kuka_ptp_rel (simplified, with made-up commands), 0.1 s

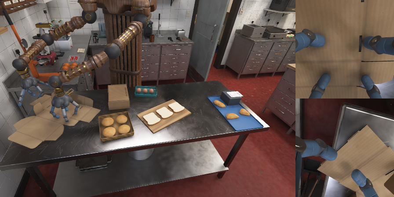R joints 68 64 -94 84 72 -81 -69, 674 -467 915, 1 14 -99, 6 99 14, 44, tips 0 -32 163, 146 0 157, 0 32 163, -146 0 157. L joints -4 75 -104 47 88 -69 2, 776 -113 899, 0 0 -100, -63 78 0, 97, tips 0 59 177, 62 1 177, 0 -58 177, -64 1 177. Torso joints 476. Base. Camera 1481 673 1723, -78 -19 -59, -26 96 4

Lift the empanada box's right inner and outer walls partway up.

R: PTP_REL {A1 0.25, A2 -0.70, A3 -0.46, A4 -0.06, A5 -0.66, A6 0.46, A7 -0.08}
R: GRIP(44.2)
L: GRIP(107.0)
